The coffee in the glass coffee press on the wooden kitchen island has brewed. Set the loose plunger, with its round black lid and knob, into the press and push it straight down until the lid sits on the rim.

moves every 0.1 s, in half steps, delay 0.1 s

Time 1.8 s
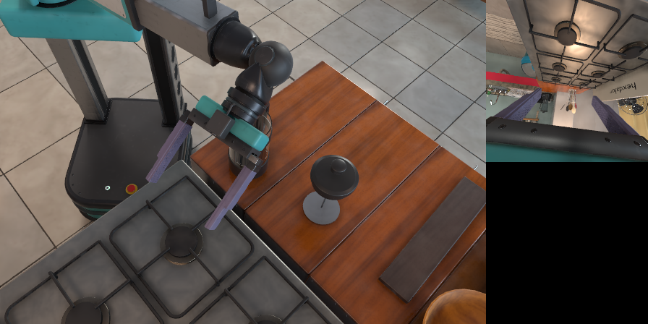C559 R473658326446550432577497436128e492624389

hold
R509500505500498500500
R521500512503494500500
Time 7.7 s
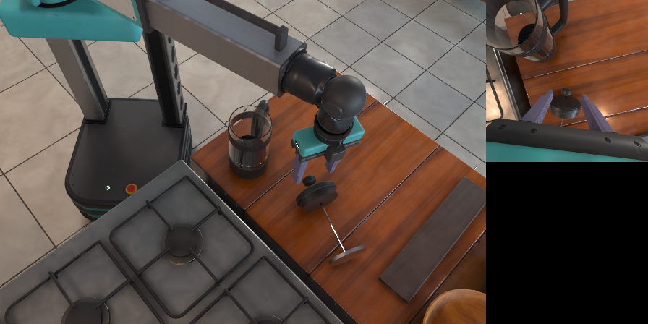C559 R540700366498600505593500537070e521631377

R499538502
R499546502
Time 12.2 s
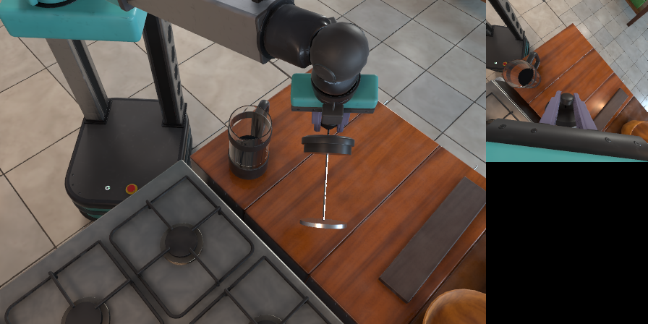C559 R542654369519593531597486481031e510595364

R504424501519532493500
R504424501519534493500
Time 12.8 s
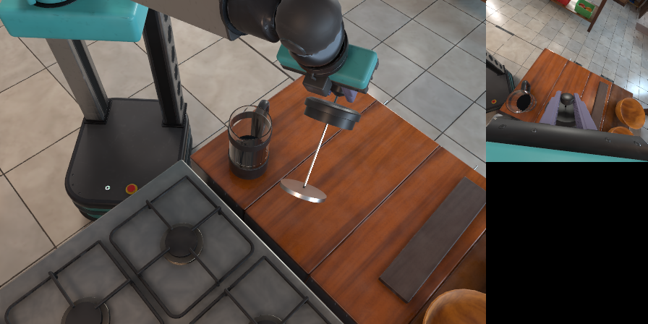C559 R542631370540583538582487445031e497580361

R454462524519532493500
R444482529519534493500
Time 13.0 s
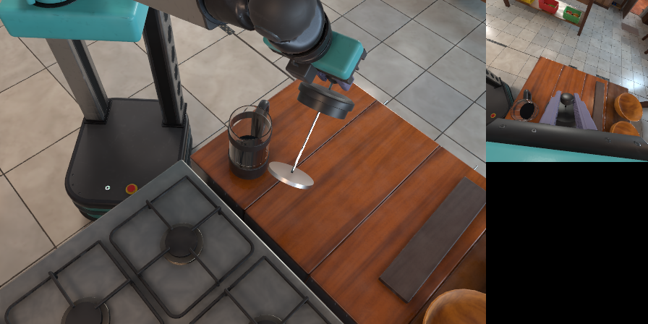C559 R538627372545580539577488437031e493579361

R439498530519534493500
R440504528519532493500
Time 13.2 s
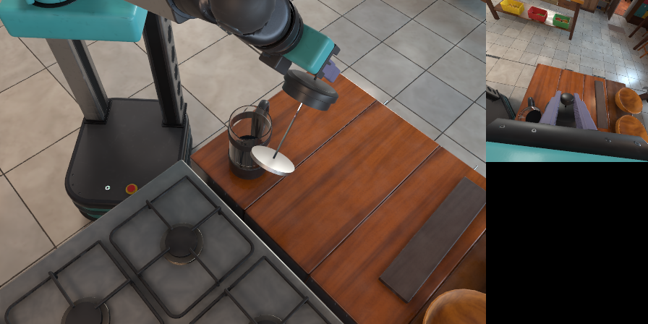C559 R531626376554575538565491425031e478582367

R440506528519532493500
R438508527518532494500
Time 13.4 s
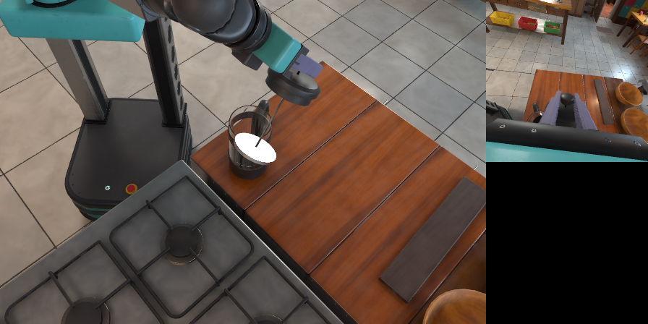C559 R525627379560571536556495417031e468586372

R437508528514524496500
R437508528510512498500
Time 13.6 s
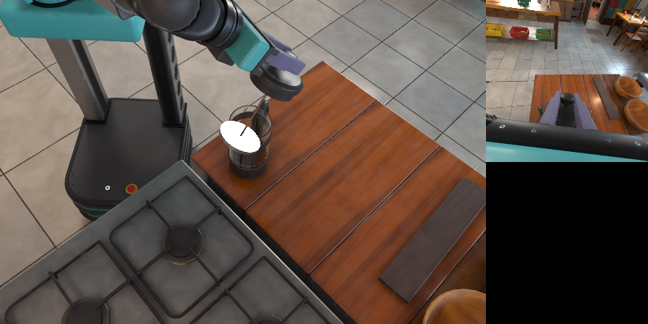C559 R518628382565568534547498412031e458589377

R444508523
R452508520502500501500
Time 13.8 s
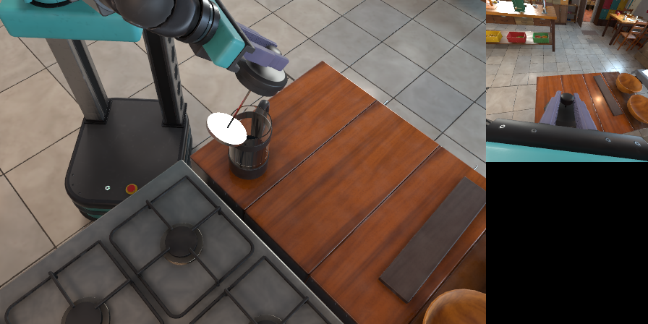C559 R512629385567567534545500411031e452591380

R467506514
R479502509
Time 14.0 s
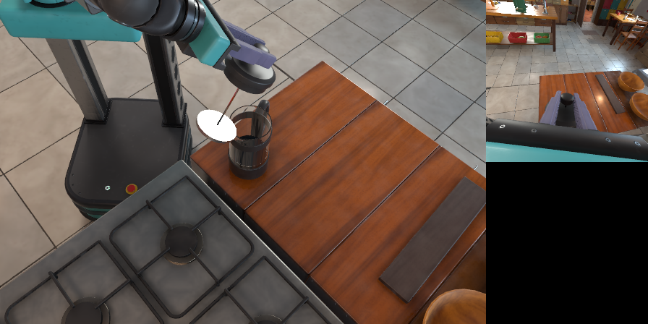C559 R508629387566567534545500411031e449591382

R492500504
hold
